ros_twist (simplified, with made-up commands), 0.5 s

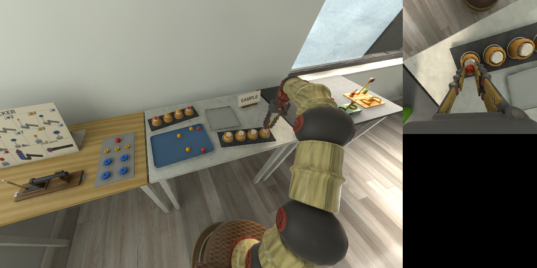R 709 -144 92, 0 1 -100, -4 100 1, 25. Base. Camera 56 200 725, 64 8 -77, 13 -99 0

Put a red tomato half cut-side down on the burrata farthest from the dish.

twist: {linear: {x: 0.000, y: 0.003, z: -0.001}, angular: {x: 0.00, y: 0.00, z: 0.00}}
gripper: {position: 0.023}
cmd_vel: {linear: {x: 0.000, y: 0.000}, angular: {z: 0.000}}
